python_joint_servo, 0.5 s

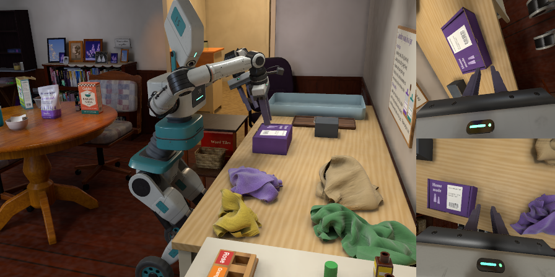R joints 129 46 -110 90 -61 84 41, 508 -219 182, 17 21 -96, 2 -98 -21, 30. L joints 120 39 -85 128 -82 87 -14, 388 91 158, 41 -11 -90, -88 22 -43, 30. Torso joints 209. Base. Camera 722 -1744 609, -28 91 -31, 96 29 -3
right.servo_j([2.257, 0.811, -1.918, 1.570, -1.066, 1.471, 0.720])
right.gripper.move(0.030)
left.servo_j([2.092, 0.674, -1.489, 2.226, -1.427, 1.525, -0.238])
left.gripper.move(0.030)
torso.move(0.209)
base.move(0.000, 0.000, 0.000)

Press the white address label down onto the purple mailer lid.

right.servo_j([2.257, 0.811, -1.919, 1.576, -1.068, 1.469, 0.726])
left.servo_j([2.092, 0.674, -1.490, 2.226, -1.428, 1.525, -0.237])
